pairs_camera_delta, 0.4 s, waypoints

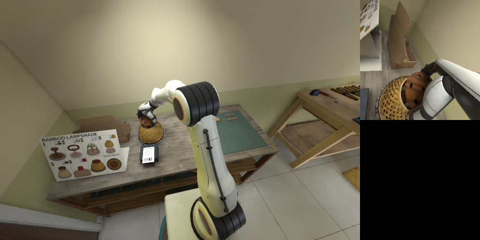R -240 9 907, 0 71 71, -84 -39 39, 110, tips 20 -1 176, 34 135 177, 10 126 178, -14 61 79, -31 59 72. Base. Camera 822, 0 -71 -71

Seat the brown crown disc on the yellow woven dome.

position x=+1 y=+2 z=+1 rotation rx=-0.1 ry=+0.0 rz=-0.1 grip=+20 thumb thumb_x=+1 thumb_y=-12 thumb_z=-1 index index_x=-1 index_y=+8 index_z=+1 middle middle_x=+0 middle_y=+20 middle_z=+0 ring ring_x=+0 ring_y=+0 ring_z=+5 little little_x=+0 little_y=-1 little_z=+2 | base forward=+0 left=+0 turn_left=+0.0
